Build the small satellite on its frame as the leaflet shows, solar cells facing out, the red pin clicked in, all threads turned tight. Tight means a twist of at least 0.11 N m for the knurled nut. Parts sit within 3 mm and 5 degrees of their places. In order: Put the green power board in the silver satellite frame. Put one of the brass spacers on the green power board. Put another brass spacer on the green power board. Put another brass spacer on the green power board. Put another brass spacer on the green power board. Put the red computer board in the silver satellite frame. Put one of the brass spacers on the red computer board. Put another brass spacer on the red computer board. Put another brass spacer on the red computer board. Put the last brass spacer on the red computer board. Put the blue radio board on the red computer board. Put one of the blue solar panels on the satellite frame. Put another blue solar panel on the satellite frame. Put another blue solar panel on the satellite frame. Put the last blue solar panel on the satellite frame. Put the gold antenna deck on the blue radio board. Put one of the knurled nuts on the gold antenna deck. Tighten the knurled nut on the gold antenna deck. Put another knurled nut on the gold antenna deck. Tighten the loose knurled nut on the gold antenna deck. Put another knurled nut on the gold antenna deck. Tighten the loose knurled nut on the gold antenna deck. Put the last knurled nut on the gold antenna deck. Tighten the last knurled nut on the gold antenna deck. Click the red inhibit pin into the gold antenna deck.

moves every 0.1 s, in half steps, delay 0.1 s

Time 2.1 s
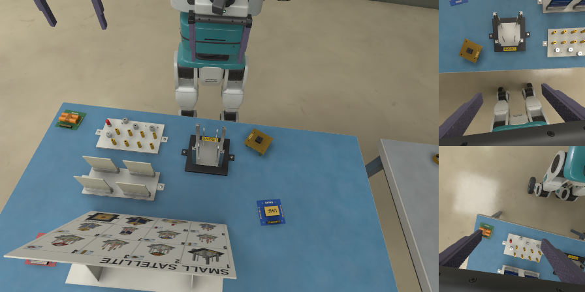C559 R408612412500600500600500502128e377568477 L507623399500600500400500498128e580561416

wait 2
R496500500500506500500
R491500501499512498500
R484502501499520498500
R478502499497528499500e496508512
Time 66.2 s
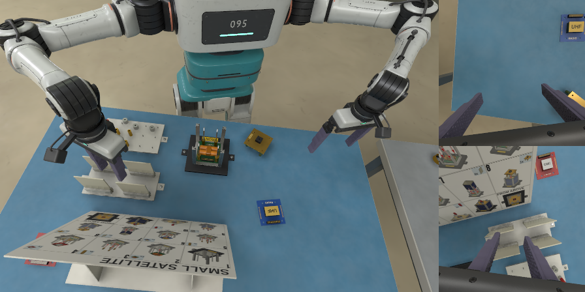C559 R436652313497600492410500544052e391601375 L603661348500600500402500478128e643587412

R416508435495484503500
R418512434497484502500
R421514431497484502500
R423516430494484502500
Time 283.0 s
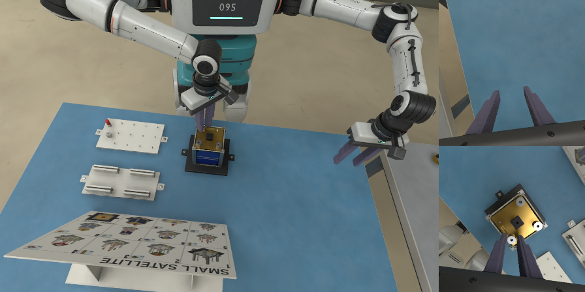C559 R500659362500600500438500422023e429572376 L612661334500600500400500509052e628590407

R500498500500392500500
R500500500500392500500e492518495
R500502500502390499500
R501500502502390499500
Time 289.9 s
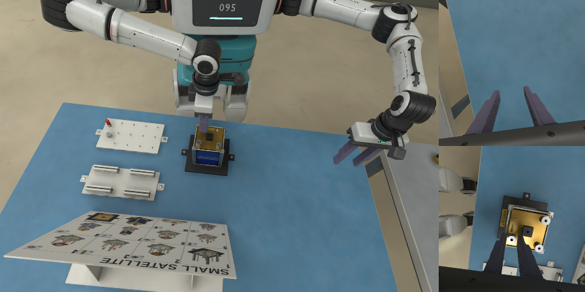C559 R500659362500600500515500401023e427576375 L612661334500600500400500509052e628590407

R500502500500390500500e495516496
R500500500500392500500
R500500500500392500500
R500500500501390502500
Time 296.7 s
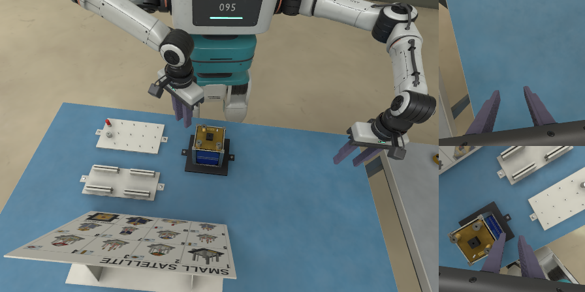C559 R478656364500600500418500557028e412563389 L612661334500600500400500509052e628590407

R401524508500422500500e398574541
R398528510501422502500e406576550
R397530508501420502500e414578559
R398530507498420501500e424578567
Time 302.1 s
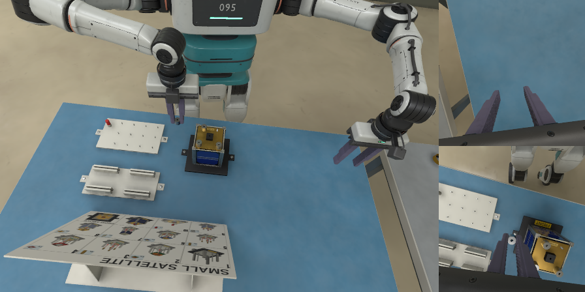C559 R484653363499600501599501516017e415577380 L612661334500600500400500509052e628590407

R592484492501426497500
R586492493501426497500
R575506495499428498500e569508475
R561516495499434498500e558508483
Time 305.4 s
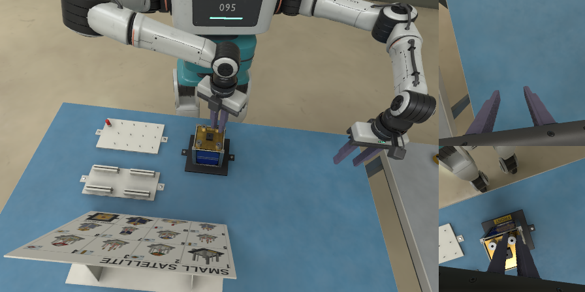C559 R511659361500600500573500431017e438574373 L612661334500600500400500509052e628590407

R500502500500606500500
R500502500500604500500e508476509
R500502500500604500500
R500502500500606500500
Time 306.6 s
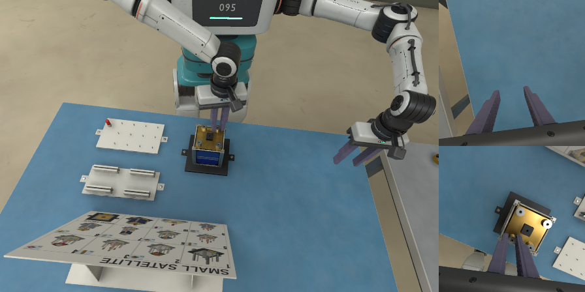C559 R511659361500600499400500500017e446558380 L612661334500600500400500509052e628590407

R501502502500606500500e527470521
R501502502500604500500
R500500500500604500500e519484514
R500500500500606500500
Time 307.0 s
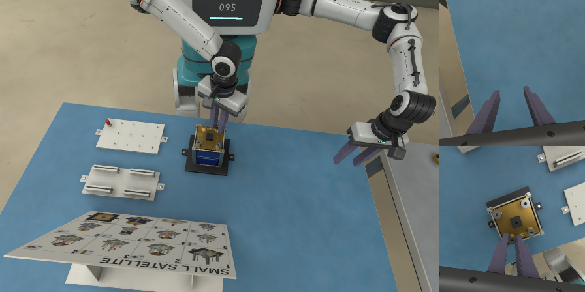C559 R511659361500600499430500571017e451552384 L612661334500600500400500509052e628590407

R500500500500592500510
R500500500500516500507
R500500500500434500500
R500500500500396500500
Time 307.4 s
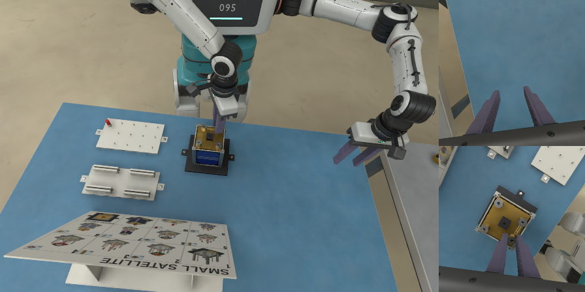C559 R511659361500600500458500591027e452552385 L612661335500600500400500509052e628590407

R500500500500390500500
R500500500500392500500
R500498500500392500500
R500498500500390500500
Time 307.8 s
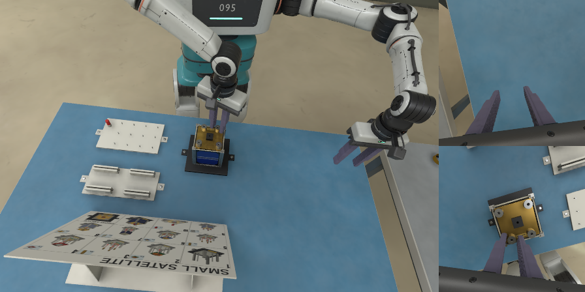C559 R511659361500600500405500531024e446559380 L612661334500600500400500509052e628590407

R502500499500390500500
R502500499500392500500
R500500500500392500500e485524488
R498500501500390500500
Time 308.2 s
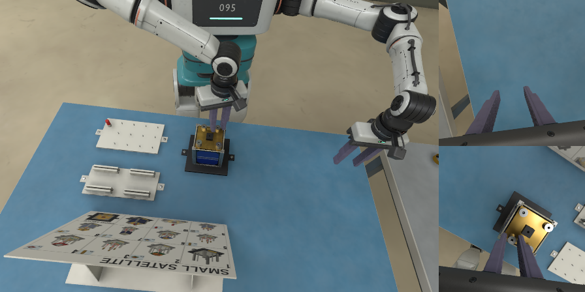C559 R511659361500600500412500452024e442565376 L612661334500600500400500509052e628590407

R500500500500390500500
R500500500500390500500
R500502500500392500500e492522491
R500502500500392500500
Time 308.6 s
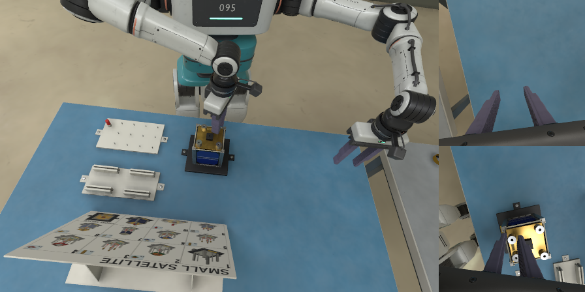C559 R511659361500600500476500403024e439571374 L612661334500600500400500509052e628590407

R500500500500390500500
R500500500500390500500
R500500500500392500500e496518493
R500500500501392502500
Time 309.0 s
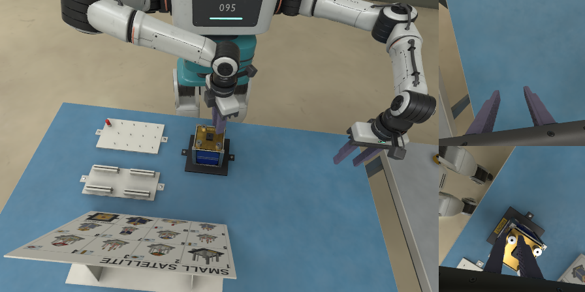C559 R511659361500600500555500416024e438576372 L612661334500600500400500509052e628590407

R501500502501390502500
R500500500500390500500e497518495
R500500500500390500500
R500500500500390500500
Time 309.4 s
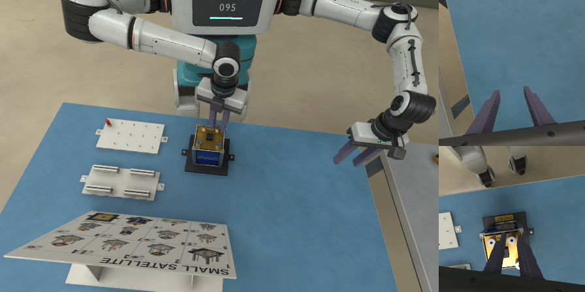C559 R511659361500600500599500483024e437580371 L612661334500600500400500509052e628590407

R500502500500390500500e498514497
R500500500500392500500
R500500500500392500500
R500500500500390500500
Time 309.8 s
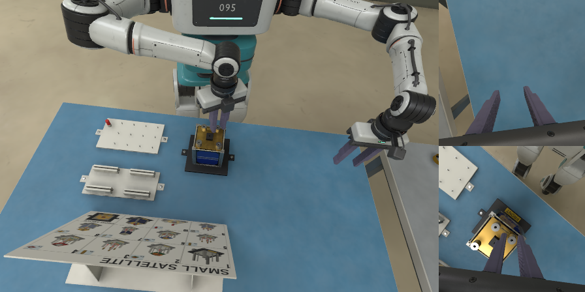C559 R511659361500600500579500561024e436584370 L612661334500600500400500509052e628590407

R499500498500398500500e499508498
R500500500500436500500
hold
hold
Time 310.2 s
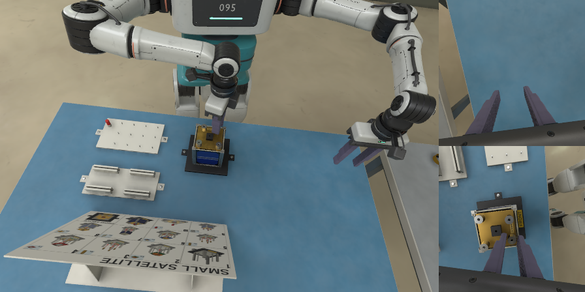C559 R511659361500600500532500595024e436585370 L612661334500600500400500509052e628590407

R500500500500500500477
hold
hold
hold
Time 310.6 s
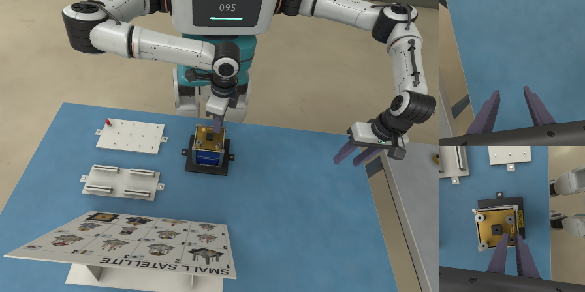C559 R511659361500600500532500595017e436585370 L612661334500600500400500509052e628590407

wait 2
R500500500500546500500
R500500500500592500500
R500500500500608500500
R500500500500608500500e502484503
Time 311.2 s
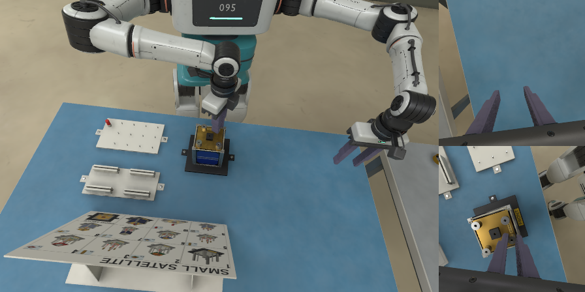C559 R511659361500600500569500573017e436584370 L612661334500600500400500509052e628590407

R500500500500608500500
R500500500500610500500
R500500500500610500500e503480505
R500500500500610500500
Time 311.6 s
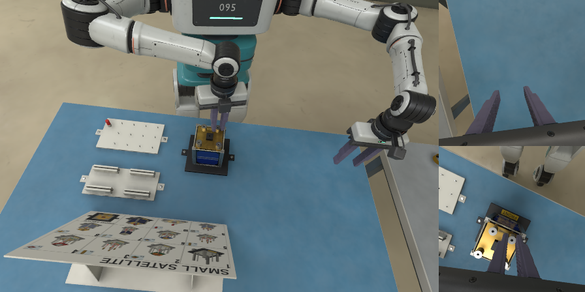C559 R511659361500600500600500499017e437580371 L612661334500600500400500509052e628590407

R500500500500610500500
R500500500500608500500e504480507
R500500500500608500500
R500500500500610500500
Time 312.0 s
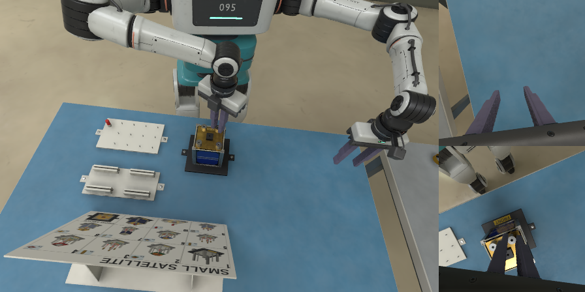C559 R511659361500600500568500426017e438576372 L612661334500600500400500509052e628590407

R500500500500610500500e505476508
R500500500500610500500
R500500500500610500500
R500500500500608500500
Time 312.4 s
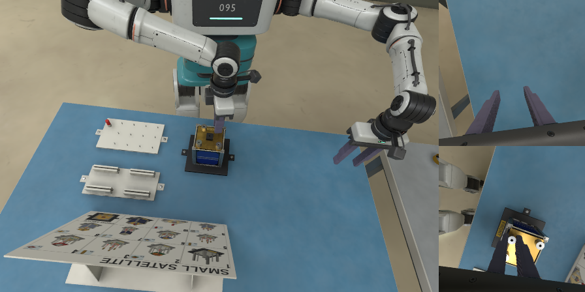C559 R511659361500600500492500400017e439571374 L612661334500600500400500509052e628590407

R500500500500608500500e509472511
R500500500500610500500
R500500500500610500500
R500500500500610500500
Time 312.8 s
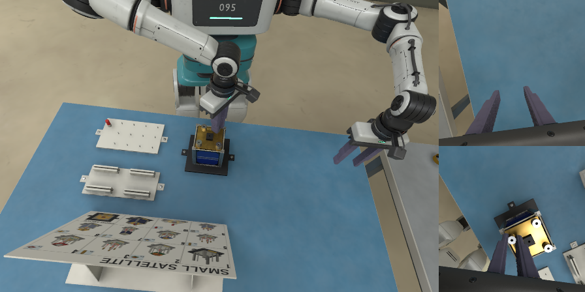C559 R511659361500600500421500438017e442565376 L612661334500600500400500509052e628590407

R500500500500608500500e517470515
R500500500500608500500
R500500500500610500500
R500500500500610500500
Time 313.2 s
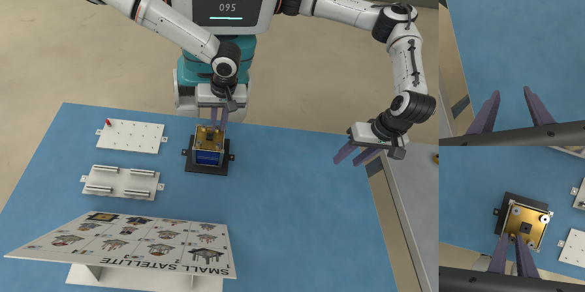C559 R511659361500600500401500515017e445559379 L612661334500600500400500509052e628590407

R500500500500608500500e526466522
R500500500500608500500
R500500500501610502500
R500500500501594502510
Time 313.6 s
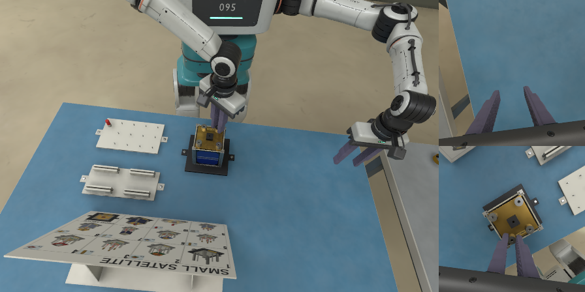C559 R511659361500600500444500583017e451552384 L612661334500600500400500509052e628590407

R500500500498518501507
R500500500498436501500
R500500500500398500500
R500500500500390500500
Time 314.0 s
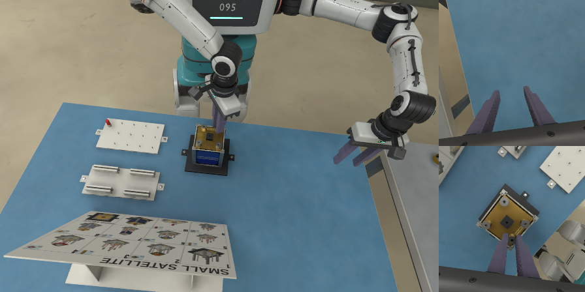C559 R511659361500600499440500580026e449554382 L612661334500600500400500509052e628590407

R500500500500390500500
R500500500500390500500
R500500500500390500500
R498500501500392500500
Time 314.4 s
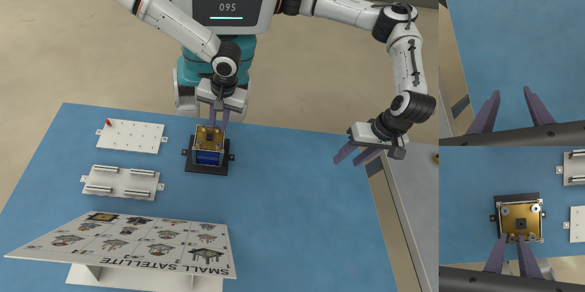C559 R511659361500600500401500510024e444562378 L612661334500600500400500509052e628590407

R500500500500392500500e485524488
R500500500500390500500
R500500500500390500500
R500500500500392500500
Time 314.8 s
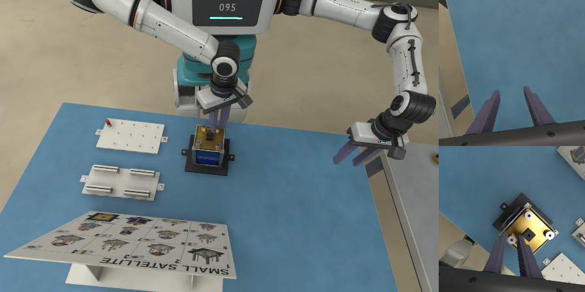C559 R511659361500600500425500434024e440567375 L612661334500600500400500509052e628590407

R500500500500392500500
R500500500500390500500e493520493
R500500500500390500500
R501500502500390500500
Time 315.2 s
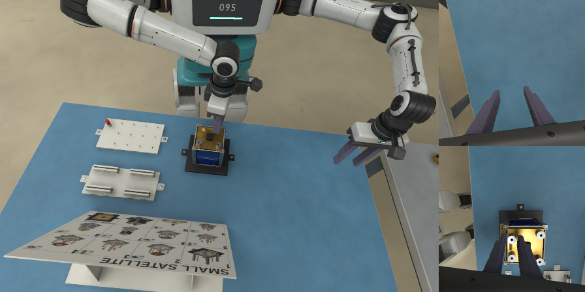C559 R511659361500600500497500400024e438573373 L612661334500600500400500509052e628590407

R500500500500392500500
R500502500500392500500e496520493
R500500500500390500500
R500500500501390502500
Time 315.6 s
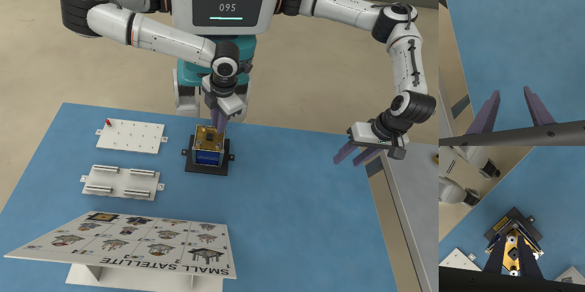C559 R511659361501600500571500430024e437577372 L612661334500600500400500509052e628590407

R500500500500390500500e500516496
R500502500500390500500
R500500500500392500500
R500500500500392500500
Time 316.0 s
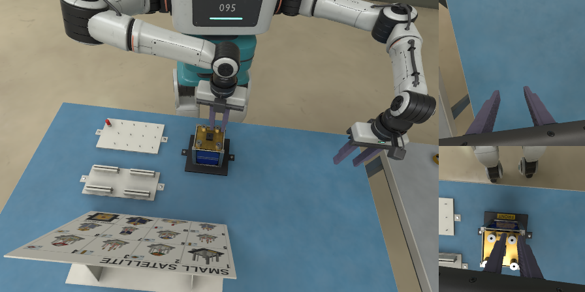C559 R511659361500600500600500505024e437582370 L612661334500600500400500509052e628590407

R500500500500390500500e501510497
R500500500500390500500
R500500500500390500500
R500500500500398500500
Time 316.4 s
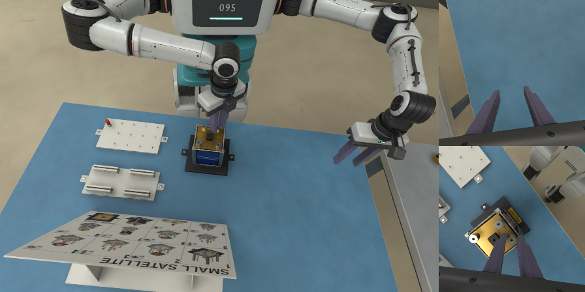C559 R511659361500600500565500576024e436585370 L612661334500600500400500509052e628590407

R500500500500436500500
hold
hold
R500500500500500500477
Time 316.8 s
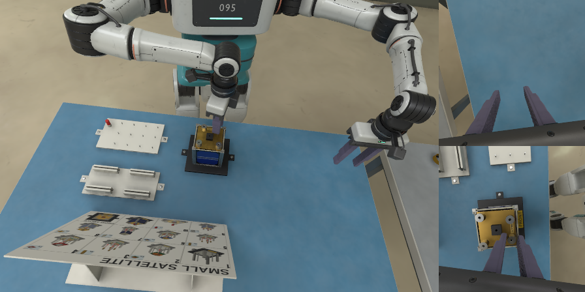C559 R511659361500600500531500595024e436586369 L612661334500600500400500509052e628590407

hold
hold
hold
hold
hold
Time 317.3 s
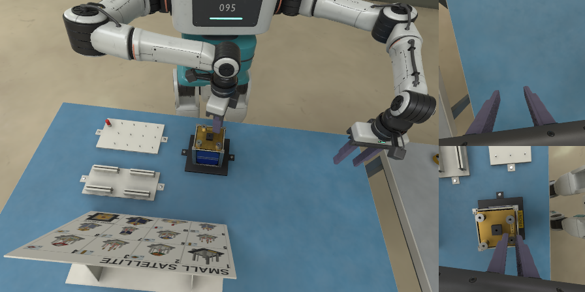C559 R511659361500600500531500595017e436586369 L612661334500600500400500509052e628590407

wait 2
R500500500500546500500e501490502
R500500500500592500500
R500500500500608500500
R500500500500608500500e500482504
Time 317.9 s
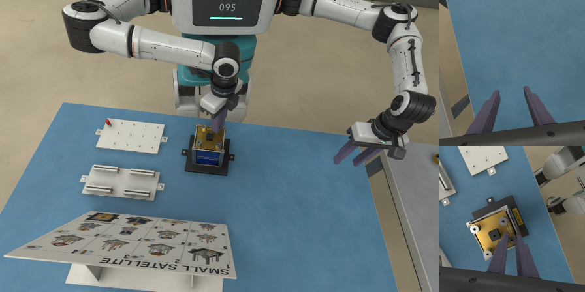C559 R511659361500600500575500566017e436584370 L612661334500600500400500509052e628590407

R500500500500610500500
R500500500500610500500
R500500500500610500500
R500500500500610500500e506480506
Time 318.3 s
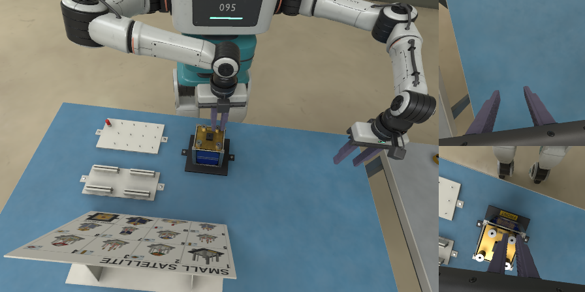C559 R511659361500600500599500489017e437581371 L612661334500600500400500509052e628590407

R500500500500610500500
R500500500500608500500
R500500500500608500500e506478506
R500500500500610500500
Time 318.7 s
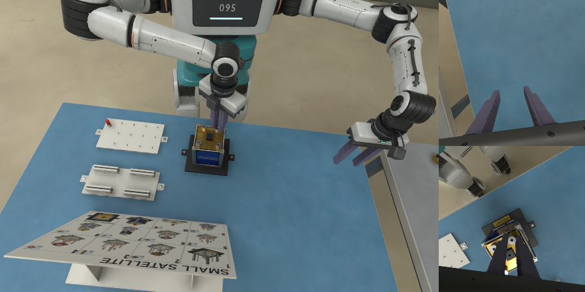C559 R511659361500600500560500420017e438576372 L612661334500600500400500509052e628590407

R500500500500610500500
R500500500500610500500
R498500501500610500500e506474510
R498500501500608500500
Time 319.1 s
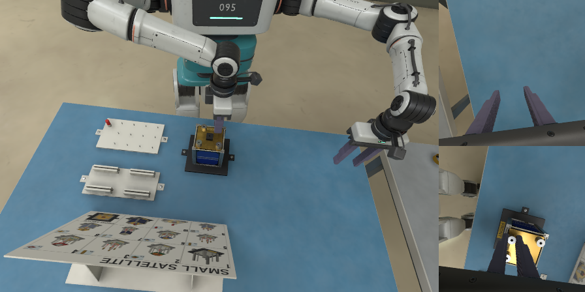C559 R511659361501600500482500402017e439571374 L612661334500600500400500509052e628590407

R498500501500608500500
R498500501501610502500e514474510
R498500501501610502500
R498500501500610500500
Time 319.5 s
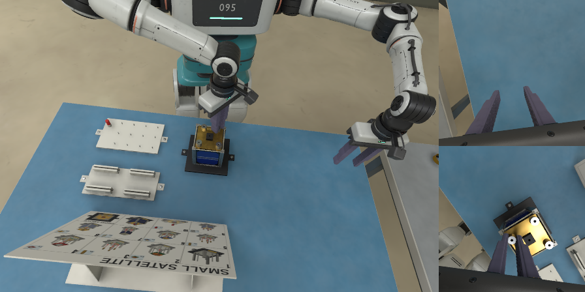C559 R511659361500600500416500446017e441566376 L612661334500600500400500509052e628590407

R498500501500610500500
R498500501500608500500e520468516
R498500501501608502500
R500500500501610502500
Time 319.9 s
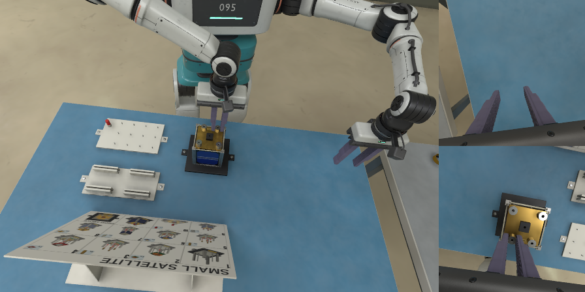C559 R511659361500600500403500525017e445560379 L612661334500600500400500509052e628590407

R501500502500610500500
R501500502500608500500
R501500502500608500500
R500500500500594500510e528470525
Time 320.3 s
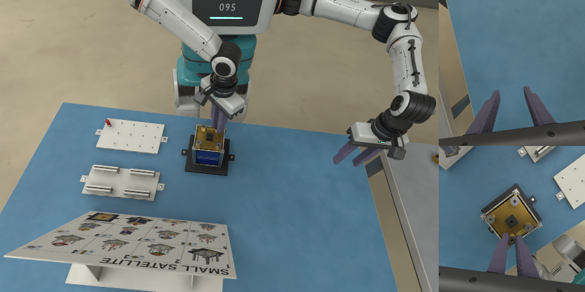C559 R511659361500600500452500588017e449554383 L612661334500600500400500509052e628590407

R500500500500518500507
R500500500500436500500
R500500500500398500500
R500500500500390500500
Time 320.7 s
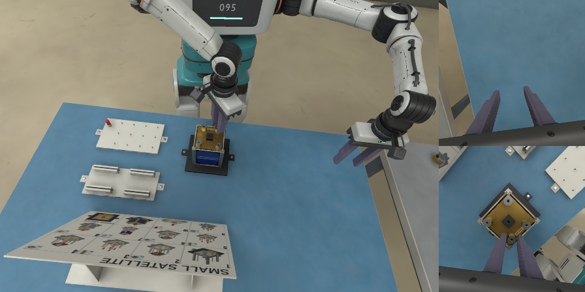C559 R511659361500600500432500573024e448555382 L612661334500600500400500509052e628590407

R500500500500390500500
R500500500500392500500
R500500500500392500500
R502500499499390498500
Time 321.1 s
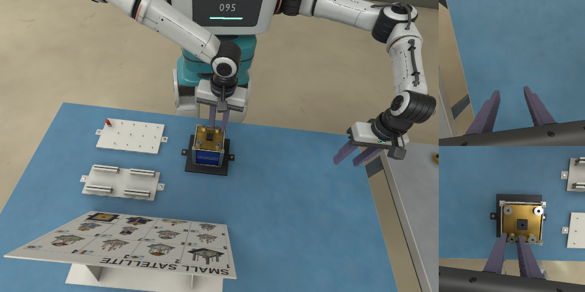C559 R511659361500600500400500500024e443562378 L612661334500600500400500509052e628590407

R502500499499390498500e485524488
R500500500500390500500
R500500500500392500500
R499500498500392500500
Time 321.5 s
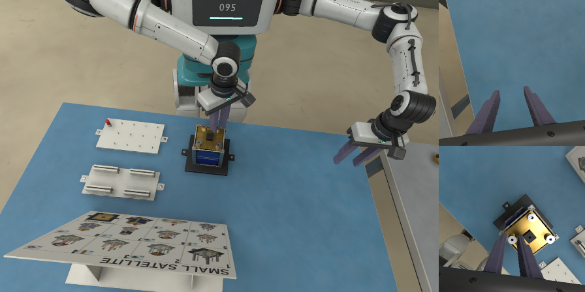C559 R511659361500600500432500427024e440568375 L612661334500600500400500509052e628590407

R498500501500390500500
R500500500500390500500e493520493
R500500500500390500500
R500500500500392500500
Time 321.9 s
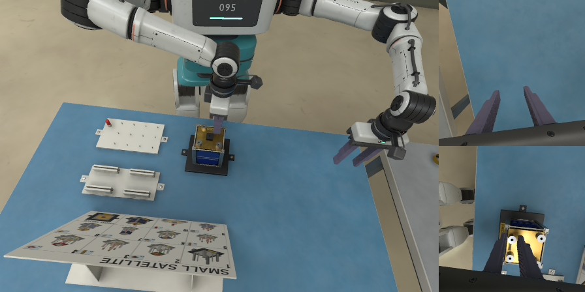C559 R511659361500600500508500400024e438573373 L612661334500600500400500509052e628590407

R500502500500392500500
R500500500500390500500e497516495
R501500502500390500500
R500500500500390500500
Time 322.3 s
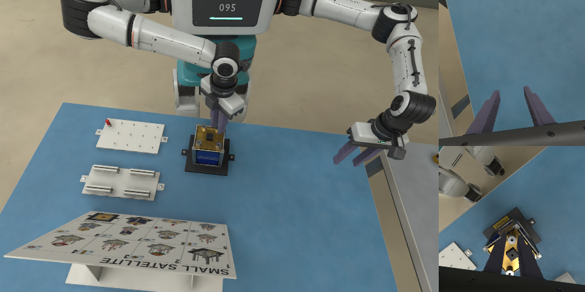C559 R511659361500600500578500438024e437578371 L612661334500600500400500509052e628590407

R500500500500390500500
R500500500500392500500e498512497
R500502500500392500500
R500500500500390500500
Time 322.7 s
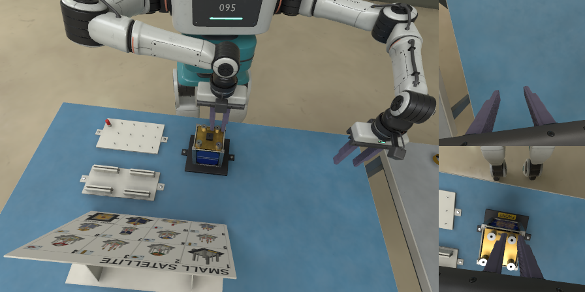C559 R511659361500600500599500515024e437582370 L612661334500600500400500509052e628590407

R500500500500390500500
R500500500500392500500e501510497
R500500500500392500500
R500500500500398500500
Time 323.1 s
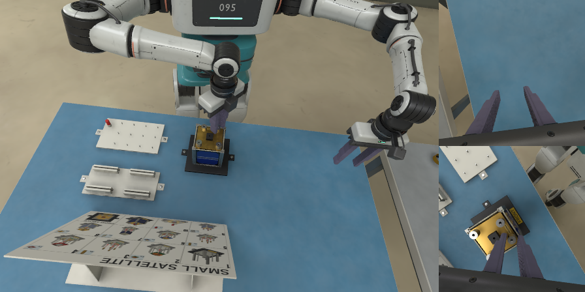C559 R511659361500600500557500582024e436585370 L612661334500600500400500509052e628590407

R500500500498436501500
R499500498498476501500
R500500500500496500500
R500500500500502500477
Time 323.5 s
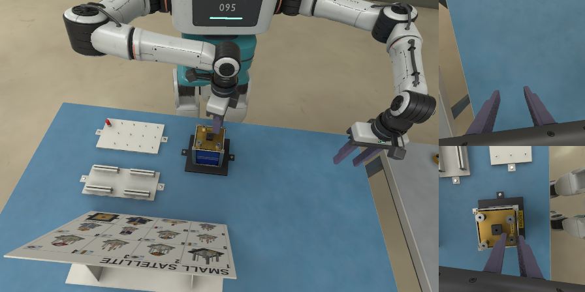C559 R511659361500600500530500595024e436586369 L612661334500600500400500509052e628590407

hold
R500500500500500500500
hold
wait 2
R500500500500546500500
